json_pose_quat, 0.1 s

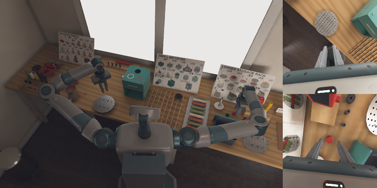R 480 -734 55, 0 0 -100, -97 23 0, 56. L 489 304 318, 0 0 -100, 55 -83 0, 21. Base. Camera -448 -35 1446, 62 5 -78, 3 -100 -4
{"right": {"position": [0.480, -0.734, 0.055], "rotation": [0.001, -0.622, 0.783, 0.001], "gripper": 0.056}, "left": {"position": [0.489, 0.304, 0.318], "rotation": [0.001, -0.958, -0.288, -0.001], "gripper": 0.021}, "base": [0.000, 0.000, 0.000]}

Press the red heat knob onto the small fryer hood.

{"right": {"position": [0.480, -0.734, 0.054], "rotation": [0.002, -0.622, 0.783, 0.001]}}
